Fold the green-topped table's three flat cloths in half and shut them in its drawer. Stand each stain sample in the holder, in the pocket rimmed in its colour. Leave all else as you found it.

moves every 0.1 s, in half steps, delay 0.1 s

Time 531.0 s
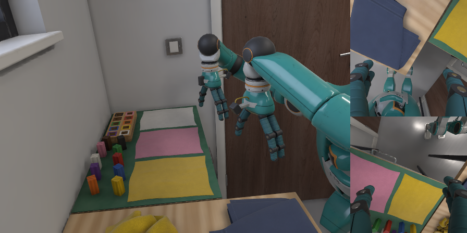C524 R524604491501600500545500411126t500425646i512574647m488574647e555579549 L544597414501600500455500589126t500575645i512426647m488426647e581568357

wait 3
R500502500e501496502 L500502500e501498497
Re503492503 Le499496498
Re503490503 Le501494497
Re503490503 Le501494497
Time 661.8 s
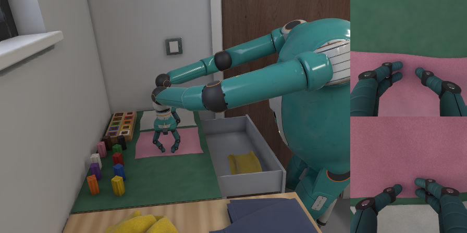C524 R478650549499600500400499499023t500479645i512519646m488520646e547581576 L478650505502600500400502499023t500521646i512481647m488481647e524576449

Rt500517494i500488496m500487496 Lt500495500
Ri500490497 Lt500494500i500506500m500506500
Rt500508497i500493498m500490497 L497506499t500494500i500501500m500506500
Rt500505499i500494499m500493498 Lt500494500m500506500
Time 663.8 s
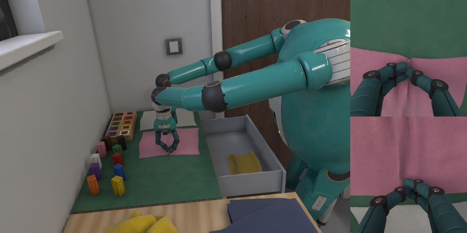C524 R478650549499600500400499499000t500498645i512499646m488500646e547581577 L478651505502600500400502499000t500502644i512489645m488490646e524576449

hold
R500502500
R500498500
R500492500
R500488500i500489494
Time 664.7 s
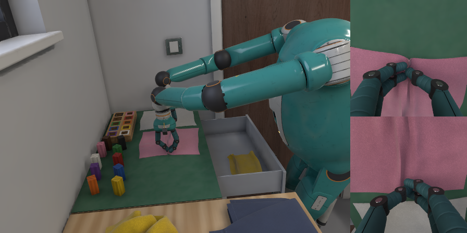C524 R478647549499600500400499499000t500499644i512499646m488500646e547580578 L478651505503600500400503499000t500502644i512489645m488490646e524576450

R500500500 L500500500
Rt500501500i500500499m500499500
Rt500504498i500497498m500497498
Ri500497499
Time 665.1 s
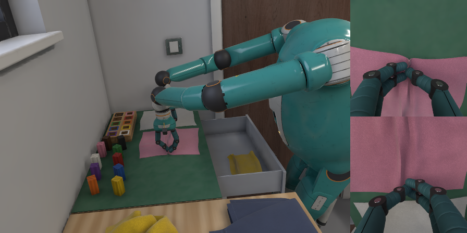C524 R478647549499600500400499499000t500497645i512502646m488503646e547579578 L478650505503600500400503499000t500502644i512490645m488490646e524576450

Rt500503499i500498500m500497499
Rt500505497i500496498m500495498
Rt500503498i500497499m500497499
Rt500501499i500499499m500499499
Rt500504498i500497498m500496498
Rt500506497i500496498m500495498
Rt500507497i500495498m500494498
hold
Rt500505498i500497499m500496498
Rt500502499i500499499m500498499
Rt500501500i500499500m500499500
Rt500502499m500498499
Rt500502499m500498499
Rt500499500i500501500m500500499
hold
Rt500502499i500499499m500498499
Rt500506497i500495498m500495498
Rt500507496i500494497m500494497
Rt500506497i500496498m500495498
Ri500496498
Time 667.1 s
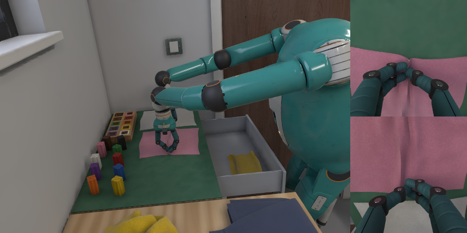C524 R478647549499600500400499499000t500498644i512502645m488502646e547579578 L478651505503600500400503499000t500502644i512490645m488490646e524576450

Rt500506497i500495498m500494498
Rm500495498
Rt500505498i500496498
Rt500504498i500497498m500497498
Ri500497499
hold
Rt500506497i500495498m500495498
Ri500496498
Rt500505498
Rt500504498i500497498m500496498
hold
hold
Rt500505497i500496498
Rt500506497m500495498
Ri500495498
Rt500507497m500494498
Rt500506497m500495498
Rt500504498i500497499m500496498
Rt500502499i500498499m500497499
Rt500503499
Ri500497499
Rt500502499i500498499m500498499
Rt500500499i500499500m500499500
Rt500500499i500500499
Rt500503499i500498499m500498499
Rt500506497i500496498m500495497
Rt500507497i500495498
Rt500505498i500496499m500496498
Rt500506497i500496498m500495498
Rt500504498i500497498m500497498
Rt500503499i500498499m500498499
Rt500504498i500497499m500496498
Rt500505497i500496498m500495498
Rt500504498i500496498m500496498
Rt500505498
Rt500506497i500495498m500495498
Rt500505497i500496498
Rt500504498m500496498
hold
Rt500506497m500495497
Rm500495498
Ri500495498
Rm500495498
Ri500496498
Rt500505498m500496498
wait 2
Rt500504498i500497499
Rm500497499
Rt500503499
Ri500498499
Rt500502499m500498499
Rt500500499i500499500m500499500
hold
Rt500503499i500498499m500497499
Rt500505498i500496498m500496498
Ri500497498
Rt500501499i500499499m500499499
Rt500502499
Rt500498500i500503500m500502500
R502498499t500488501i500512501m500511500
R504498500t500480501i500519501m500519500
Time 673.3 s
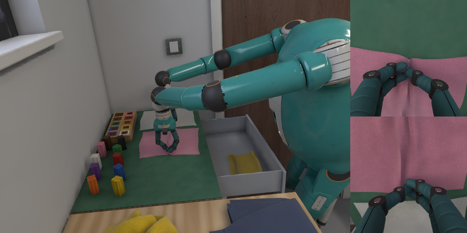C524 R478647549499600500400499499000t500497644i512502646m488503646e547580578 L478651505503600500400503499000t500502644i512490645m488490646e524576450

R504498500501502502500t500480502i500518501m500518501
R504498500499502503500
R506496499
R506498499
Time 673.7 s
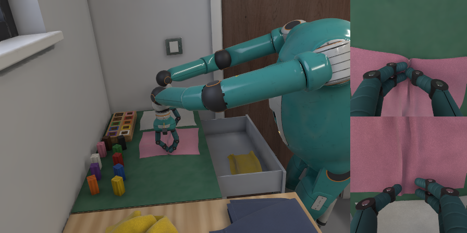C524 R479646549498600500400498500026t500477646i512521646m488521647e547580580 L478651505503600500400503499000t500502644i512490645m488490646e524576450

R506500499i500501500
R506500499m500501500
R506502499
R504502500
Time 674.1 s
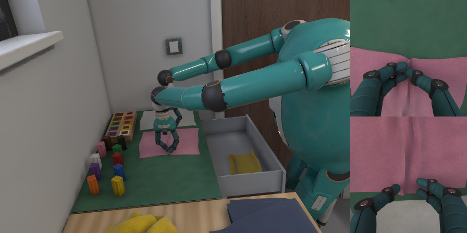C524 R480646549498600500400498500030t500476646i512523647m488522647e548580582 L478651505503600500400503499000t500502644i512490645m488490646e524576450

R503502501
hold
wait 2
R500502500
R500506500
